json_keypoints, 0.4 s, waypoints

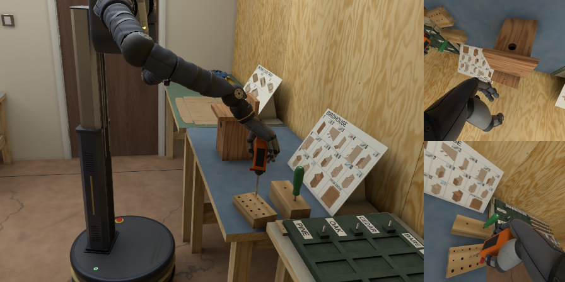R 599 -435 223, 0 0 -100, 99 -15 0, 36, tips 15 22 124, 21 73 125, 4 73 125, -13 72 121, -28 88 110. L 419 31 358, 72 69 11, -58 50 64, 34, tips 15 -22 124, 24 -71 125, 6 -71 125, -10 -40 66, -22 -39 59. Base. Camera 468 -1525 723, -3 92 -39, 100 5 6
{"right": {"points": [598.9, -435.5, 343.3, 571.6, -431.2, 223.2, 626.8, -439.4, 223.4], "thumb": [15.0, 21.9, 124.1], "index": [20.6, 72.6, 125.3], "middle": [4.2, 72.8, 125.1], "ring": [-12.6, 72.1, 121.4], "little": [-27.8, 87.7, 109.7]}, "left": {"points": [333.2, -51.9, 344.6, 403.6, 44.3, 375.1, 434.9, 17.2, 340.5], "thumb": [15.0, -22.2, 124.2], "index": [24.2, -71.4, 125.5], "middle": [6.2, -70.9, 124.9], "ring": [-10.1, -40.3, 65.8], "little": [-21.6, -38.7, 59.2]}, "base": [0.0, 0.0, 0.000]}

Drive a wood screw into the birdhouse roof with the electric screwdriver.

{"right": {"points": [598.9, -434.6, 344.3, 578.8, -431.5, 224.3, 619.6, -437.6, 224.4], "thumb": [15.9, 56.9, 111.1], "index": [20.1, 51.1, 119.4], "middle": [4.1, 61.6, 122.1], "ring": [-11.9, 66.3, 120.0], "little": [-27.9, 88.8, 109.7]}, "left": {"points": [305.6, -35.1, 277.2, 400.3, 33.8, 314.8, 417.2, 15.7, 267.0], "thumb": [15.1, -22.1, 124.2], "index": [24.7, -70.5, 125.5], "middle": [6.1, -71.0, 124.9], "ring": [-10.2, -40.2, 65.6], "little": [-20.9, -38.8, 59.0]}}
